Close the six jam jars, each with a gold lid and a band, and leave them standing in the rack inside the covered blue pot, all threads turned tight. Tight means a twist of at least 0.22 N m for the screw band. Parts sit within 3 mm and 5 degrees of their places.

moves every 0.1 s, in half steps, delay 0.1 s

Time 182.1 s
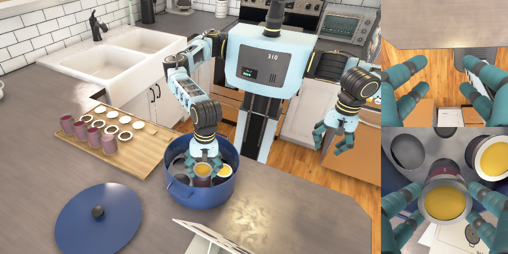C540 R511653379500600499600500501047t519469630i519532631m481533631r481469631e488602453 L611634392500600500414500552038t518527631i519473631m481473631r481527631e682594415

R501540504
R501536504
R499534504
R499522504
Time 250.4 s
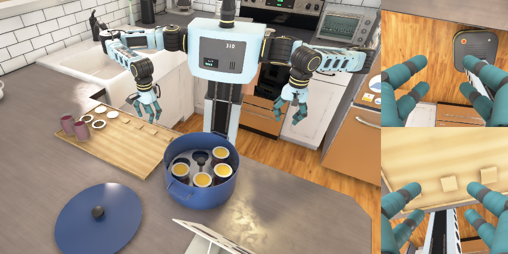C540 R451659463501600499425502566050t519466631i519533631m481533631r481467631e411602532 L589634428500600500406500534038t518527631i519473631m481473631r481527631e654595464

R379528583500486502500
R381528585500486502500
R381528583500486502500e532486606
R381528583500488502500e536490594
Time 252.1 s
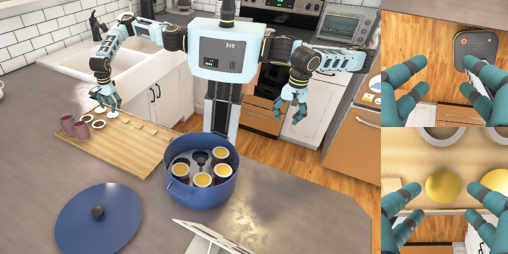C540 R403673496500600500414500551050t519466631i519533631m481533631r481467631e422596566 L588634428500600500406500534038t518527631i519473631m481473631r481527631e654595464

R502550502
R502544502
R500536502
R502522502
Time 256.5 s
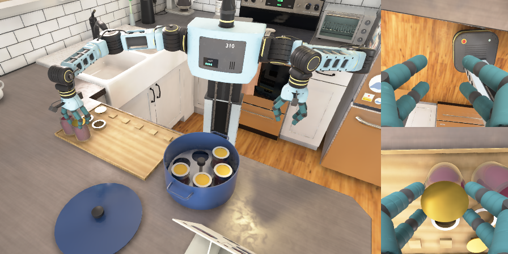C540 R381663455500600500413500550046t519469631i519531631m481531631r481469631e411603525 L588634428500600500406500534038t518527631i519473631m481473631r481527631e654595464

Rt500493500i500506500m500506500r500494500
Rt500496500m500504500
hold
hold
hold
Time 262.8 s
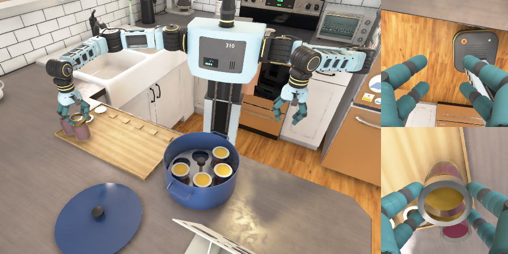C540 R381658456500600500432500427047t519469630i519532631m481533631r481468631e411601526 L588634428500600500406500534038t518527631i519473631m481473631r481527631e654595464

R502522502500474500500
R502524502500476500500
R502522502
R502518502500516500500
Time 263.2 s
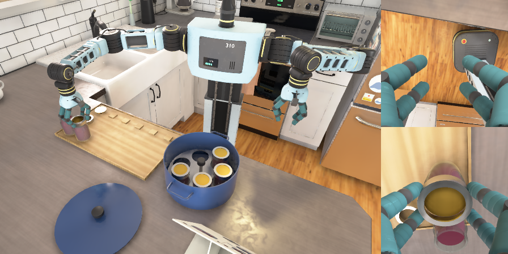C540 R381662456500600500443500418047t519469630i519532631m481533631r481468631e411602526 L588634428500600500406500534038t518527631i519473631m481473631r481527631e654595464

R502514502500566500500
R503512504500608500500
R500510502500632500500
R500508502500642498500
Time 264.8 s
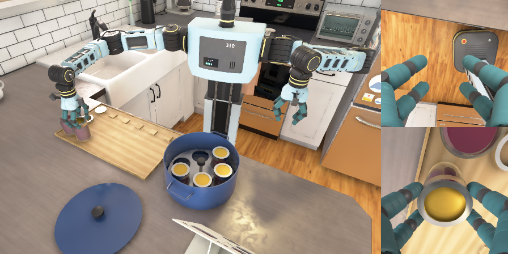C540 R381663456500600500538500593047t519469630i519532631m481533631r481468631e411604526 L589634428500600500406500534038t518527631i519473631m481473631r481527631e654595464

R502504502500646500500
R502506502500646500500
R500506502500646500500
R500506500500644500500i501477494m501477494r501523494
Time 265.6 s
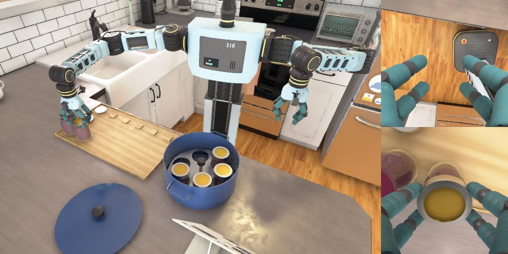C540 R381664456500600500590500456047t519469631i519532631m481532631r481468631e411605526 L589634428500600500406500534038t518527631i519473631m481473631r481527631e654595464

R500506500500646498500i501477494m501477494r501523494
R500506500500646498500i501477494m501477494r501523494
R500506500500646500500i501477494m501477494r501523494
R500504502500620500500i501477494m501477494r501523494
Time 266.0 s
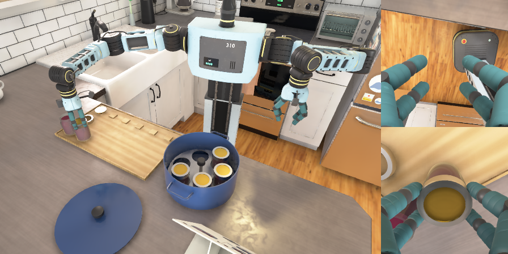C540 R381664456500600500530500404047t519468631i519532631m481532631r481468631e411605526 L589634428500600500406500534038t518527631i519473631m481473631r481527631e654595464

R500504502500576500500i501477494m501477494r501523494
Ri501477494m501477494r501523494
R500504502500514500500i501477494m501477494r501523494
Ri501477494m501477494r501523494
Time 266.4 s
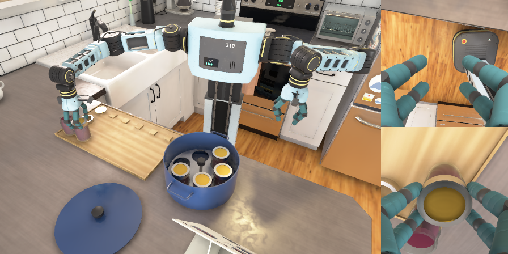C540 R381664456500600500497500400047t519468631i519532631m481532631r481468631e411605526 L589634428500600500406500534038t518527631i519473631m481473631r481527631e654595464

Ri501477494m501477494r501523494
Ri501477494m501477494r501523494
R500500502t499510498i501483496m501483496r501517496
R500498502t500503499i500494499m500494499r500506499
R500496502500498500500t500499500i500501500m500501500r500499500
R500496502500484500500t500497500i500503500m500503500r500497500
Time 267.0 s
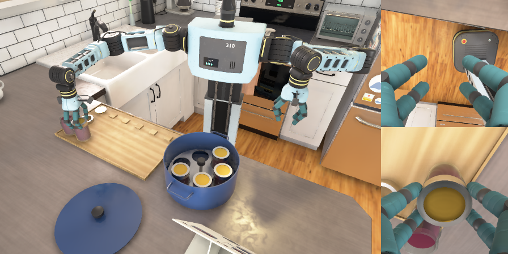C540 R381664456500600500496500400049t519467630i519533631m481533631r481467631e411605526 L589634428500600500406500534038t518527631i519473631m481473631r481527631e654595464

R500496502500464500500t500495500i500505500m500505500r500496500
R500496502500426500500t500493500i500507500m500507500r500494500
R502498502500388500500t500493500r500494500
R502498502500362500500t500497500i500503500m500503500r500497500
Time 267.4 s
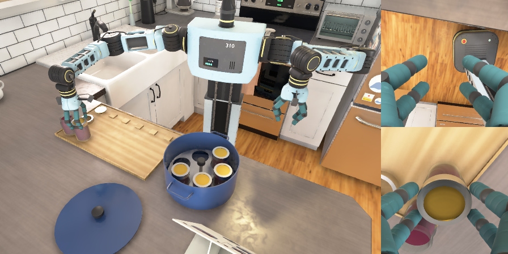C540 R381663456500600500522500402061t519461631i519538631m481538631r481462631e411605526 L588634428500600500406500534038t518527631i519473631m481473631r481527631e654595464

R502498502500350500500
R502498502500346500500
R502498502500346500500
R502500502500346500500
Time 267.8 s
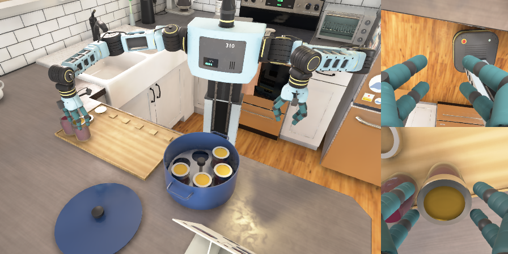C540 R381663456500600500587500451064t519459631i519540631m481540631r481460631e411605526 L588634428500600500406500534038t518527631i519473631m481473631r481527631e654595464

R500500502500346500500
R500498502500344500500
R500498502500344500500
R502498502498346500500
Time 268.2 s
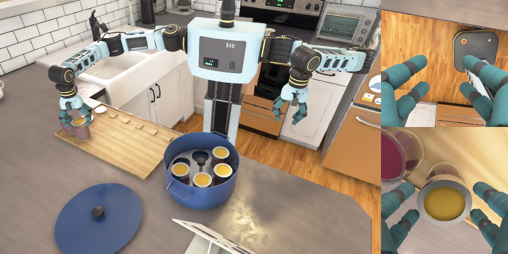C540 R381663456500600500593500536064t519459631i519540631m481540631r481460631e412606526 L588634428500600500406500534038t518527631i519473631m481473631r481527631e654595464

R502498502498346500500
R502498502498346500500e497494496
R502498502500346500500
R500498502500346500500
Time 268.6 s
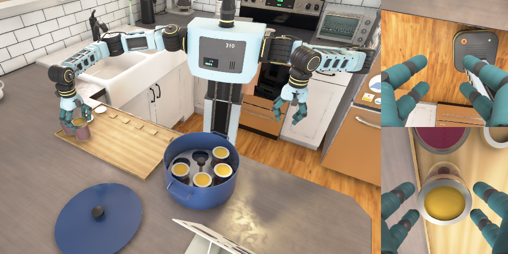C540 R381663456500600500542500591064t519459631i519540631m481540631r481460631e412605526 L588634428500600500406500534038t518527631i519473631m481473631r481527631e654595464

R502498502500344500500
R502500502498344500500
R502500502498344500500
R500498502498346500500
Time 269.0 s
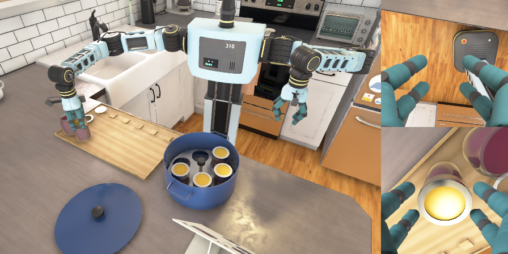C540 R381663456500600500447500585064t519459631i519540631m481540631r481460631e411605526 L588634428500600500406500534038t518527631i519473631m481473631r481527631e654595464

R500498502500354500500t500506500i500495500m500495500r500505500
R500498502500394500500
Ri500495500m500495500r500505500
Rt500505500i500495500m500495500r500505500
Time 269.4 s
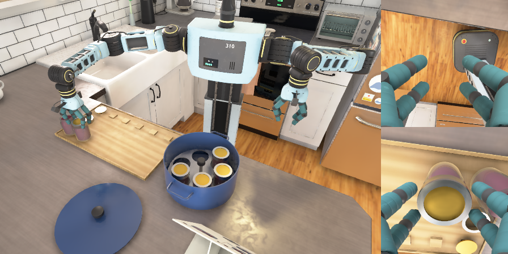C540 R381663456500600500404500526056t519464631i519536631m481537631r481463631e411605526 L588634428500600500406500534038t518527631i519473631m481473631r481527631e654595464

Rt500505500i500495500m500495500r500505500
R502498502500498500500t500500501i500495500m500495500r500501500
Rt500505499i500492499m500492499r500508499
Rt500516496i500476494m500475494r500525494
Rt500528492i500462486m500461486r500540486
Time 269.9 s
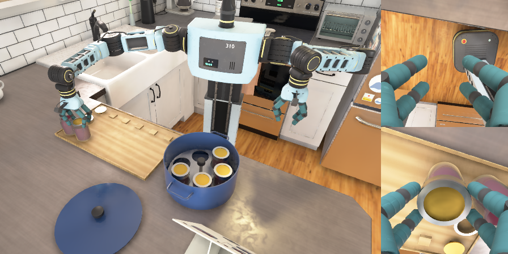C540 R381663456500600500402500521048t519468630i519532631m481533631r481467631e411605526 L588634428500600500406500534038t518527631i519473631m481473631r481527631e654595464

Rt499530490i500457482m500457482r500543482
Rt499528491
hold
Rr500542482
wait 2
R502502502498526500500
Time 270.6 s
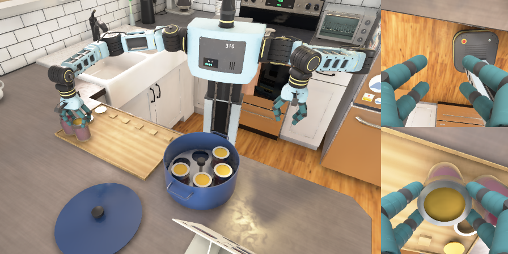C540 R381663456500600500402500521046t520469630i519531631m481532631r481468631e411605526 L588634428500600500406500534038t518527631i519473631m481473631r481527631e654595464

R502506502500570500500
R503512504500610500500
R503516504500634500500
R502520502500644500500
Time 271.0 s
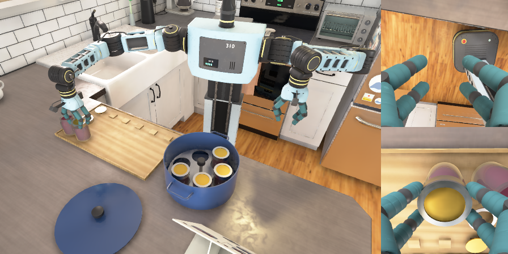C540 R381664456500600500424500565046t520469630i519531631m481533631r481468631e411606526 L589634428500600500406500534038t518527631i519473631m481473631r481527631e654595464

R502520502500648500500
R502520502500648498500
R502522502500648498500
R500522502502648498500
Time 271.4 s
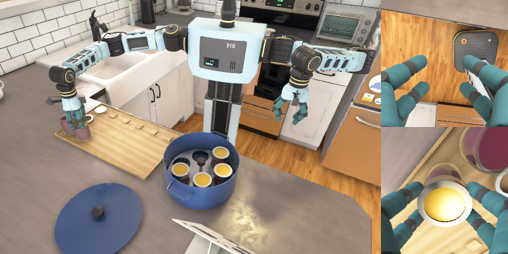C540 R381664456500600499497501600046t520469630i519531631m481533631r481468631e412606525 L589634428500600500406500534038t518527631i519473631m481473631r481527631e654595463

R500524502502648500500
R500524502502640500500
R500524502500624500500
R500524500500610498500
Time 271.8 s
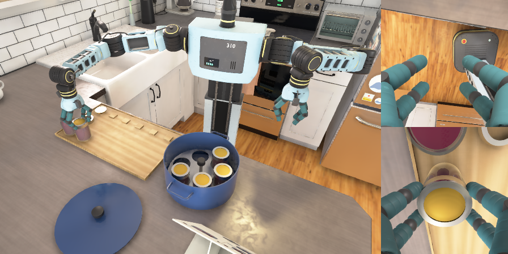C540 R381664456500600500569500572046t520469630i519531631m481532631r481468631e412607525 L589634428500600500406500534038t518527631i519473631m481473631r481527631e654595463

R498524500500600498500
R498524500502598498500
R498524500502596500500
R498524500502598500500
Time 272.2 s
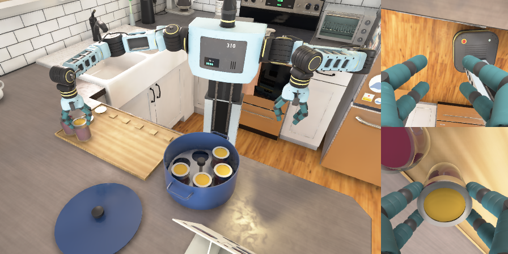C540 R381664456500600499597500525046t520470630i519531631m481533631r481468631e412607525 L590634428500600500406500534038t518527631i519473631m481473631r481527631e654595463

R496526501502598500500
R494526501502586500500
R494526501502568500500
R494526503502550500500
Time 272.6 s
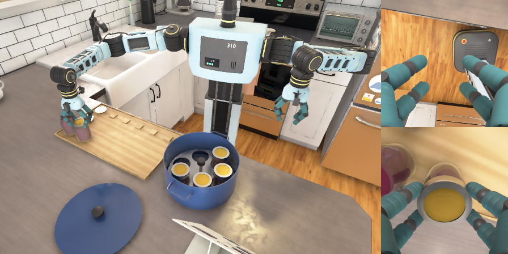C540 R382664455500600499597500477045t520470630i519531631m481533631r481468631e412607525 L590634428500600500406500534038t518527631i519473631m481473631r481527631e654595463

R494504499500492500500
hold
hold
hold
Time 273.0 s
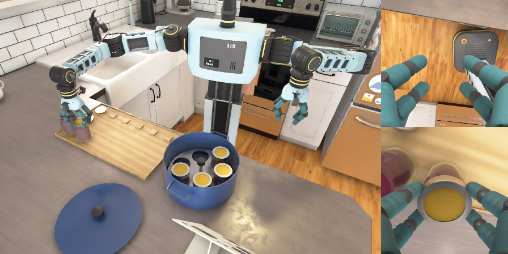C540 R381664455500600499598500479046t520470630i519531631m481532631r481468631e412607526 L589634428500600500406500534038t518527631i519473631m481473631r481527631e654595463

hold
R502490502500498500500
R508470499500494500500
R529448494500478500500
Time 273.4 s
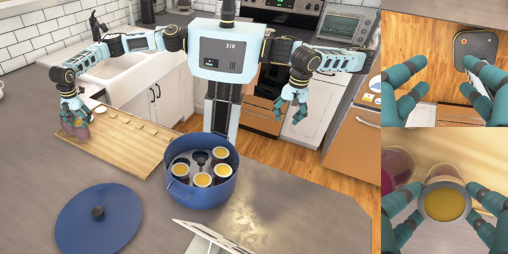C540 R381664455500600499598500481045t520470630i519531631m481532631r481468631e412607526 L589634427500600500406500534038t518527631i519473631m481473631r481527631e654595463

R559432489500458500500
R594432482500434500500
R617442474500416500500
R629454468500406500500
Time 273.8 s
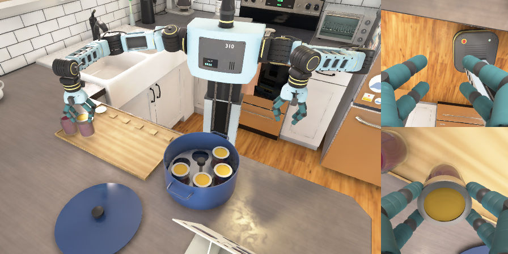C540 R391654453500600499600500506045t520470630i519531631m481532631r481468631e411605527 L588634428500600500406500534038t518527631i519473631m481473631r481527631e654595464

R633462468500402500500
R635464467500402500500
R635462467500402500500
R635462469500402500500
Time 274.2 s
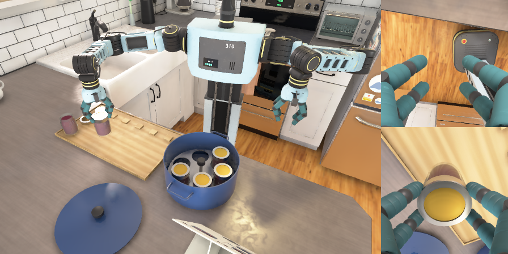C540 R414648446500600499578501562045t520470630i519531631m481532631r481468631e412605522 L588634427500600500406500534038t518527631i519473631m481473631r481527631e654595464

R635462467500402500500
R635462467500402500500e514502431
R635464467500402500500e519496422
R635464469500402500500e526494415
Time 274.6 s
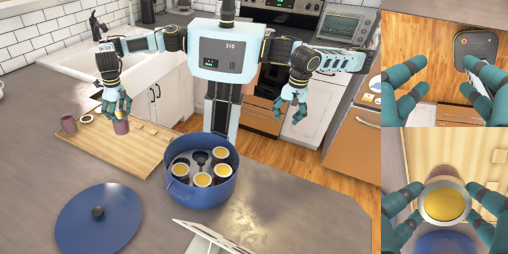C540 R433642441499600499540501592045t520470630i519531631m481532631r481468631e413606515 L588634428500600500406500534038t518527631i519473631m481473631r481527631e654595464

R633464470500402498500e530486415
R633462470500402498500e535470412
R633464470500402500500e539458413
R633464468500402500500e546450414 Le500500500
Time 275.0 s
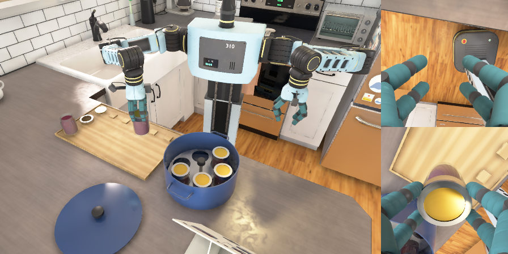C540 R455637435500600500485500599045t520470630i519531631m481532631r481468631e417604501 L589634427500600500406500534038t518527631i519473631m481473631r481527631e654595464

R633466470500402500500e558452412
R633470470500402498500e561450420
R633474468498402498500e573458418
R633482468498402498500e579470421
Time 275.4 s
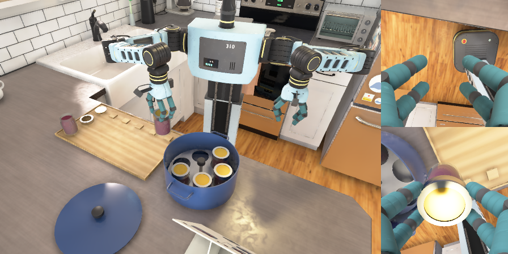C540 R480632429500600500430500571045t520470630i519531631m481532631r481468631e429594483 L589634427500600500406500534038t518527631i519473631m481473631r481527631e654595464

R635488467498404498500
R631492468498406500500
R623494471498412500500
R600494477498428498500
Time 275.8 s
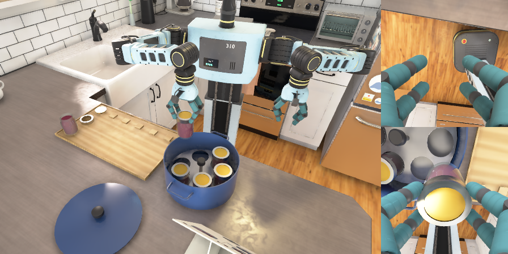C540 R501630423499600500403499525045t520470630i519531631m481532631r481468631e444592471 L589634427500600500406500534038t518527631i519473631m481473631r481527631e654595464

R575494485500446498500
R544496493500468498500
hold
R506498501498494498500
